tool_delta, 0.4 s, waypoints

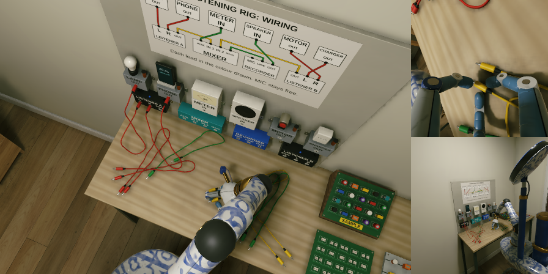R 49 1271 267, -56 83 0, 83 56 1, 25, tips 0 -21 132, 18 10 133, -17 10 132. Base. Camera 1282, 1 93 38, 100 -1 0

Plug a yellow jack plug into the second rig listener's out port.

R498500499500482474499t500501500i500500500m500500500 B500500500
